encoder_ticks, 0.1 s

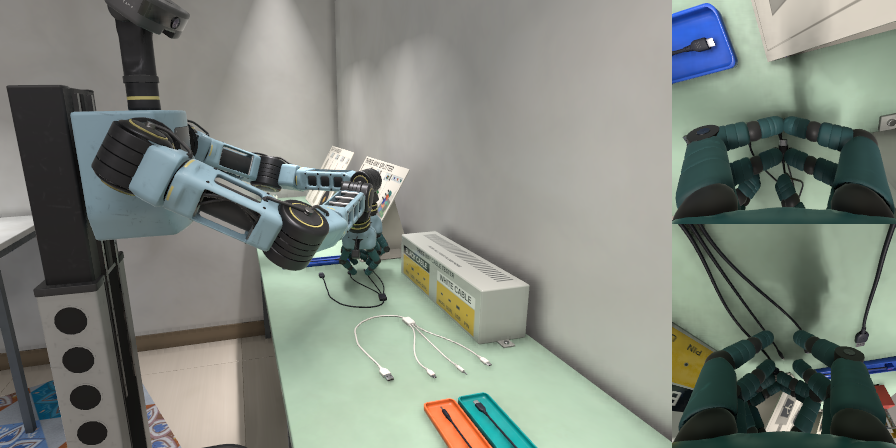R joints 58 10 -70 77 -119 70 80, 516 80 41, 14 39 -91, -94 35 0, 19, tips 19 -18 131, 19 17 131, -19 17 131, -19 -18 131. L joints 62 25 -68 72 -117 90 29, 552 147 28, 0 0 -100, 97 -23 0, 0, tips 19 6 108, 19 -7 108, -19 -9 109, -19 8 109. Torso joints 662. Base. Camera 235 -965 430, 20 95 -25, 98 -21 -3
2709,2166,1252,2928,691,2846,2957,19,19,-18,131,19,17,131,-19,17,131,-19,-18,131,2759,2336,1271,2867,721,3076,2375,0,19,6,108,19,-7,108,-19,-9,109,-19,8,109,662,0,0,2048

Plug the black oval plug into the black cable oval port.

2709,2149,1248,2903,687,2836,2952,19,19,-18,131,19,18,131,-19,18,131,-19,-18,131,2758,2355,1264,2912,730,3083,2323,0,19,5,107,19,-6,107,-19,-7,107,-19,6,107,662,0,0,2048
